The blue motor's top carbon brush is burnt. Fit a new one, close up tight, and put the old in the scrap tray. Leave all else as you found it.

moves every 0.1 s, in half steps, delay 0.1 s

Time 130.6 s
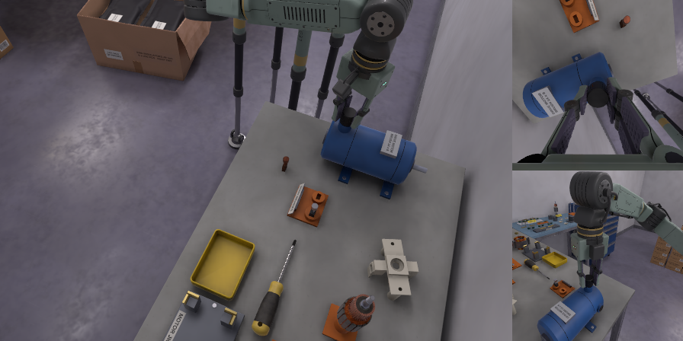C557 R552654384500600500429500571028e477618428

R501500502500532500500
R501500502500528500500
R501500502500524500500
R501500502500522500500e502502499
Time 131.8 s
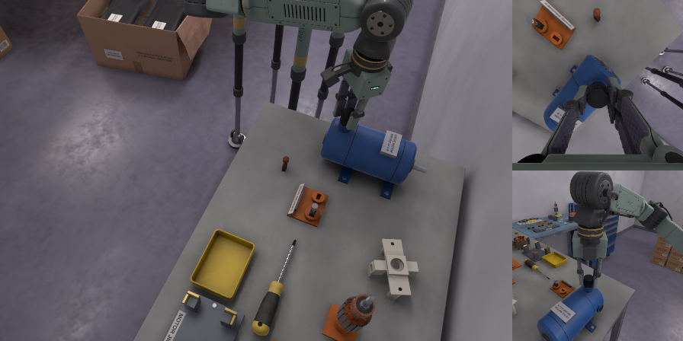C557 R552654384500600500472500596028e477616430

R501500502502502499519
hold
hold
hold
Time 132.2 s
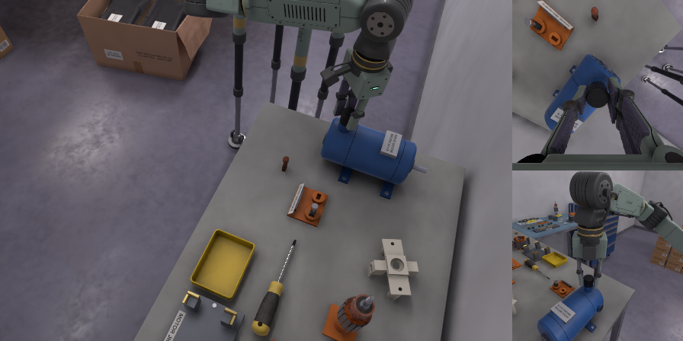C557 R552654384500600500473500596034e477616429

hold
hold
R500498500
R500484500
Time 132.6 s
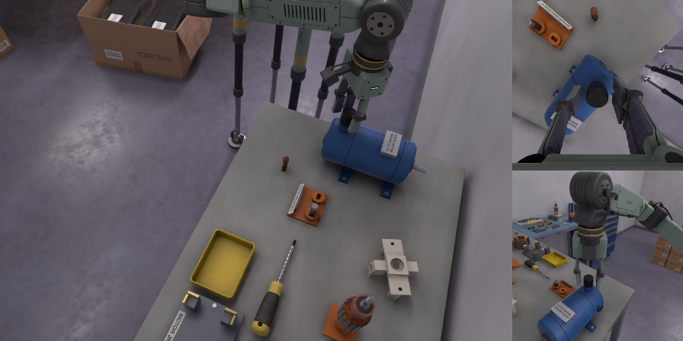C557 R552654384500600501473500596047e477616429

R500468500500498500487
R499454498498492501500
R492448497500482500500
R470462490500464500500
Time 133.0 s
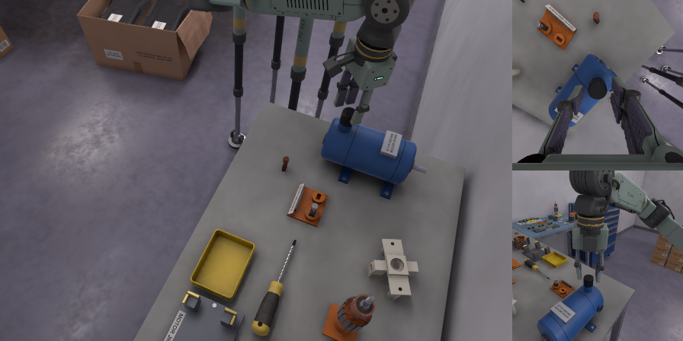C557 R551647384500600500469500595039e479614430

R446484482500446500500
R428512476500426500500
R415534473500408500500
R411556471500394500500
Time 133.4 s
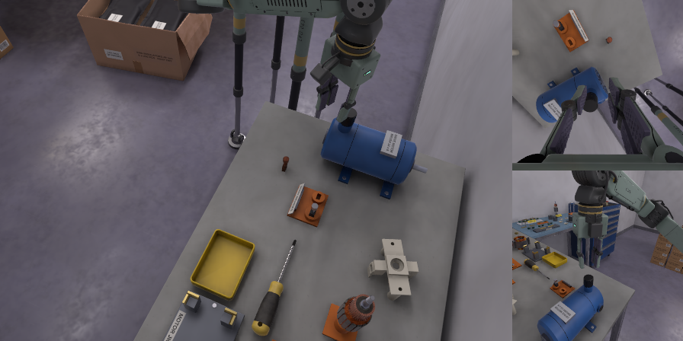C557 R539645380500600500431500572034e474615431

R417570472500390500500
R436578479500398500500
R453578486500410500500
R473566491501432502500e469528504
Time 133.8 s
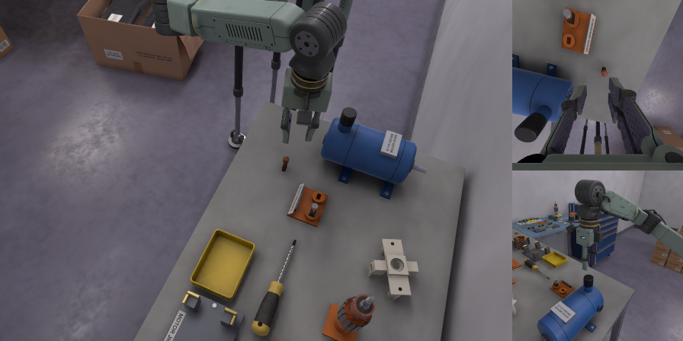C557 R524660375501600500400501506034e460627430

R487550496501456502500e482510504
R496530500498474501500
R497520499500486500500
hold
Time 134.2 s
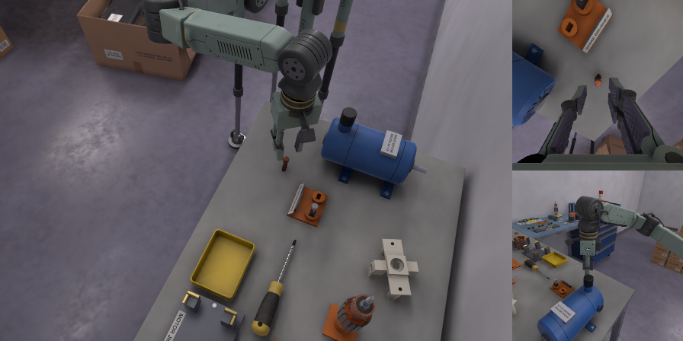C557 R521670374500600500403500476034e455632431

hold
R503498501
hold
hold
hold
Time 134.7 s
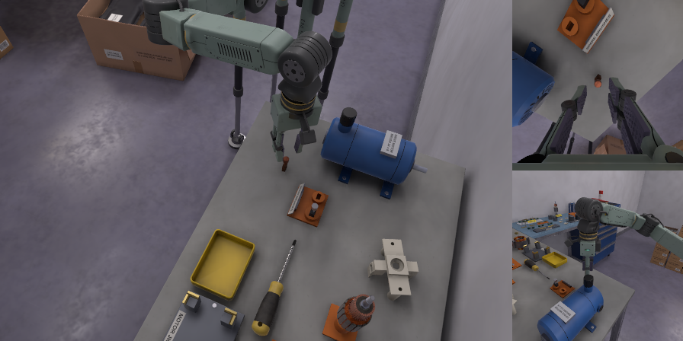C557 R521670374500600500403500475034e455633430

R498516501500500500494
R499532503
R499544503
R500544500
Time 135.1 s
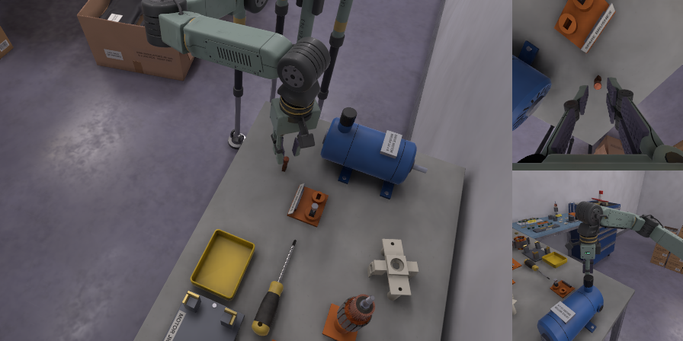C557 R521674374500600500403500475028e454634430

R500530500
R500516500
R500506500
hold
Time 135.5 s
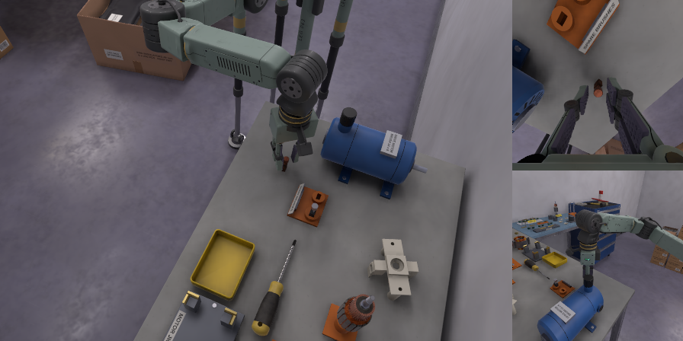C557 R521680374500600500403500475028e453637430

hold
R500500500500500500480
hold
hold
hold
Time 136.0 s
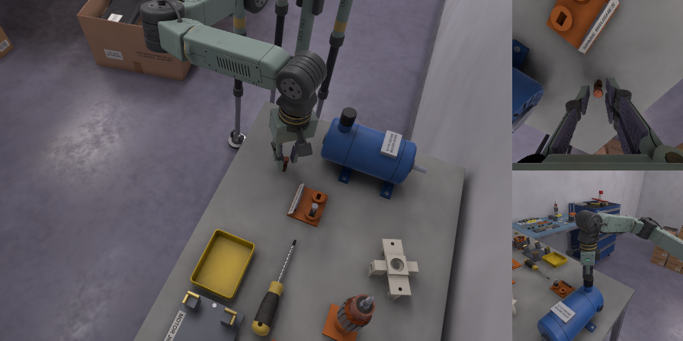C557 R521680374500600500403500475022e453638430

hold
hold
hold
hold
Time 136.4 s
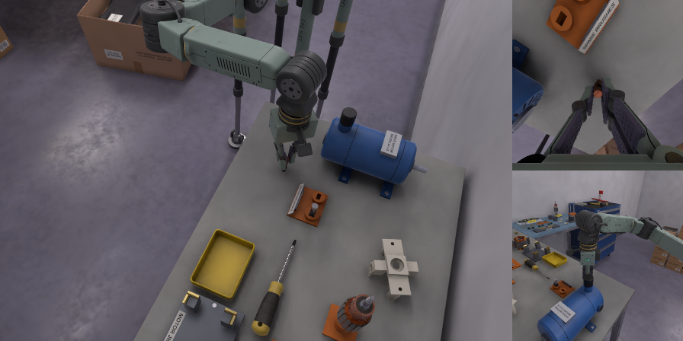C557 R521680374500600500403500475012e453638430

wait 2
R499486498
R498470496497500499500
R493448486490504498500
R483430470482508496500
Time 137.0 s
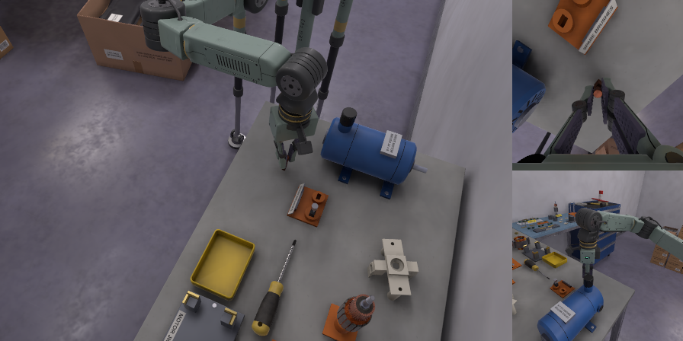C557 R521677374500600500403500475012e453636430

R468426445475510495500
R455436424470512495500
R445454409466514495500
R440468403460514496500
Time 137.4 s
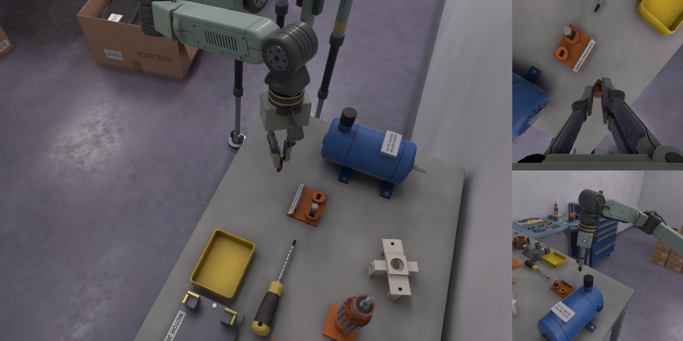C557 R515663363503599484402500482012e451630434

R437484397457516495500e471516514
R436498395455516496500e471526510
R439512396459516498500
R438522399462516499500
